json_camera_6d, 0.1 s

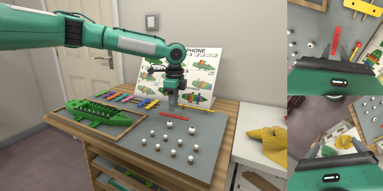R 319 -37 214, 3 93 36, -57 -28 77, 110. L 120 43 632, 4 93 36, 48 -34 81, 32. Base. Camera 336, -4 -93 -36
{"right": {"position": [0.319, -0.037, 0.214], "rotation": [-0.818, 0.234, -0.525, -0.574, -0.277, 0.771], "gripper": 0.110}, "left": {"position": [0.120, 0.043, 0.632], "rotation": [-0.876, -0.142, 0.461, 0.481, -0.337, 0.810], "gripper": 0.032}, "base": [0.000, 0.000, 0.000]}

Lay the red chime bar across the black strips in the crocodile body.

{"right": {"position": [0.319, -0.037, 0.214], "rotation": [-0.818, 0.234, -0.525, -0.574, -0.276, 0.771], "gripper": 0.110}, "left": {"position": [0.122, 0.045, 0.632], "rotation": [-0.865, -0.150, 0.480, 0.501, -0.333, 0.799], "gripper": 0.032}, "base": [0.000, 0.000, 0.000]}
